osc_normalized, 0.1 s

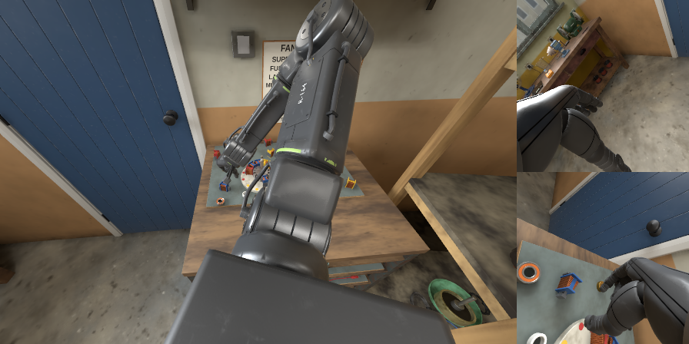R 292 -516 955, -12 -31 -94, 94 -34 -1, 24, tips 13 14 104, 13 65 105, 5 37 62, -8 34 56, -18 33 50. L 504 263 1066, 0 0 -100, -100 0 0, 81, tips 13 10 103, 18 -89 104, 3 -90 105, -11 -90 102, -24 -88 86. Base. Head -75 43. Camera 73 -81 1406, 19 -71 -68, -97 -26 0

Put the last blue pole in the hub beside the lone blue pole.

[0.042, 0.015, -0.032, 0.032, -0.003, 0.062, 0.39, 0.000, 0.000, 0.000, 0.000, 0.000, 0.000, 0.000, 0.000, 0.000, 0.000, 0.000, 0.000, 0.000, 0.000, 0.000, 0.000, 0.000, 0.000, 0.000, 0.000, 0.000, -1.00, 0.000, 0.000, 0.000, 0.000, 0.000, 0.000, 0.000, 0.000, 0.000, 0.000, 0.000, 0.000, 0.000, 0.000, 0.000, 0.000, 0.000, 0.000, 0.000, 0.000]
